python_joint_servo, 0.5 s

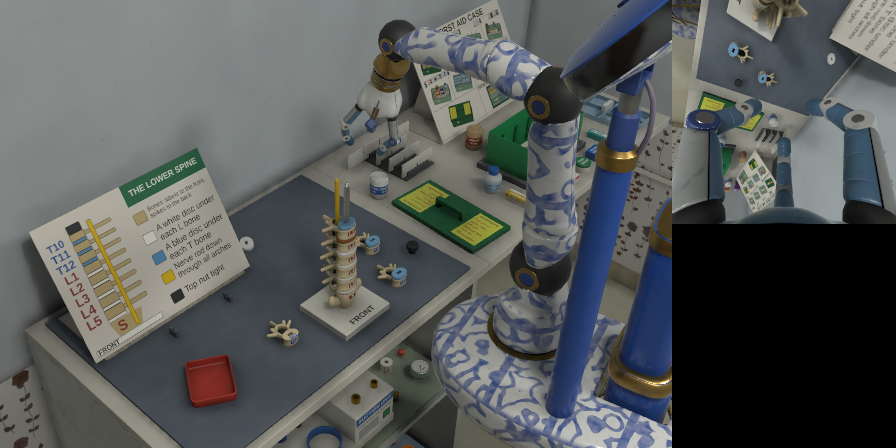R joints 6 -1 -5 98 -1 66 1, 478 -84 1172, 28 -6 -96, 94 -19 28, 57, tips 0 -37 146, 31 18 146, -32 19 146. Torso joints 521. Base. Camera -268 1214 2102, 43 -67 -61, -85 -53 -1
arm.servo_j([0.104, -0.021, -0.088, 1.719, -0.009, 1.155, 0.010])
arm.gripper.move(0.057)
arm.move_thumb(0.000, -0.037, 0.146)
arm.move_index(0.031, 0.018, 0.146)
arm.move_middle(-0.032, 0.019, 0.146)
torso.move(0.521)
base.move(0.000, 0.000, 0.000)

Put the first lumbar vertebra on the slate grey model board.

arm.servo_j([-0.022, -0.183, 0.111, 1.850, -0.115, 1.119, 0.364])
